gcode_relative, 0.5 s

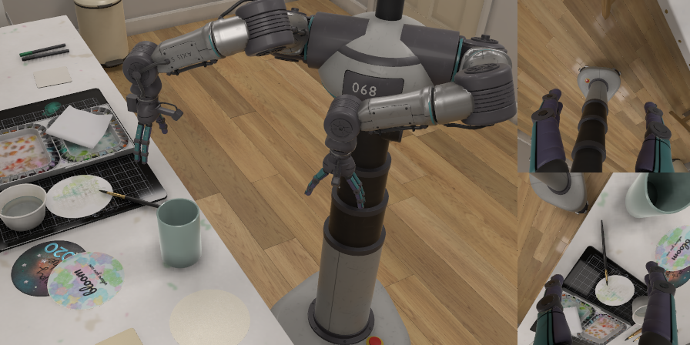R 278 -383 173, 0 0 -100, 100 -5 0, 83, tips 0 -50 96, 8 49 97, -8 49 97. L 275 -26 131, 0 0 -100, 0 -100 0, 83, tips 0 50 96, 8 -49 97, -8 -49 97. Camera 1152 76 881, -75 -21 -62, -29 96 2

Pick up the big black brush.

T1 G91 G1 X0.0 Y0.2 Z-43.7
T2 G91 G1 X0.7 Y-0.3 Z-43.8
